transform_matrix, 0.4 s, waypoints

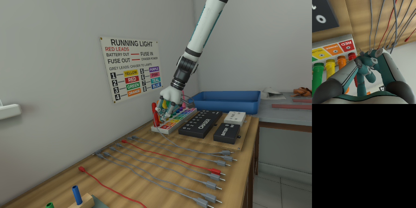R 678 -19 95, 45 27 -85, 75 40 52, 18, tips 0 29 99, 11 0 142, 6 -9 116, -5 -10 116, -12 -2 143. Base. Camera 308 489 319, 59 -77 -24, -80 -58 -13
matrix: -0.486 0.752 0.445 0.678 0.874 0.404 0.272 -0.019 0.025 0.521 -0.853 0.095; gripper: 0.018; thumb: 0.000 0.029 0.099; index: 0.011 0.000 0.142; middle: 0.006 -0.009 0.116; ring: -0.005 -0.010 0.116; little: -0.012 -0.002 0.143
base: 0.000 0.000 0.000

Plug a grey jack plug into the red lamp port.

matrix: -0.460 0.760 0.460 0.692 0.888 0.380 0.260 -0.050 0.023 0.527 -0.849 0.072; gripper: 0.019; thumb: 0.000 0.028 0.100; index: -0.001 -0.001 0.135; middle: -0.005 -0.011 0.106; ring: 0.006 -0.011 0.105; little: 0.001 0.000 0.135
